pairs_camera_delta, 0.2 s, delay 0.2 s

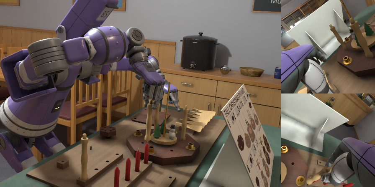R 34 35 955, -10 97 23, 70 23 -68, 8, tips 15 30 125, 15 61 126, 7 44 64, -10 42 58. L 125 70 1280, 11 99 6, -66 3 75, 72, tips 15 12 123, 15 -106 124, 6 -44 74, -10 -40 66. Base. Camera 485, 6 -97 -25

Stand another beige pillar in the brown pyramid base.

R: position x=+80 y=+12 z=+31 rotation rx=-0.2 ry=+11.0 rz=+0.9 grip=-8 thumb thumb_x=+1 thumb_y=+9 thumb_z=-3 index index_x=+1 index_y=-8 index_z=-2 middle middle_x=+0 middle_y=+0 middle_z=+1 ring ring_x=+0 ring_y=+0 ring_z=+0 | L: position x=+0 y=+0 z=+0 rotation rx=-0.1 ry=+0.0 rz=+0.0 thumb thumb_x=+0 thumb_y=+0 thumb_z=+0 index index_x=+0 index_y=+0 index_z=+0 middle middle_x=+0 middle_y=+0 middle_z=+0 ring ring_x=+0 ring_y=+0 ring_z=+0 | base forward=+0 left=+0 turn_left=+0.0
